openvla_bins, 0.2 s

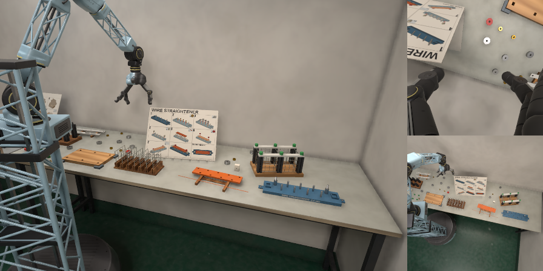R -400 -211 1506, -1 93 37, -100 -1 -1, 111, tips 0 -71 176, 30 122 160, 0 63 178, -30 122 160. Base. Camera 653, 2 -93 -36

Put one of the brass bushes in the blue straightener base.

110 129 123 128 130 128 157 128 132 127 128 128 128 128 122 128 128 128 128 128 128 128
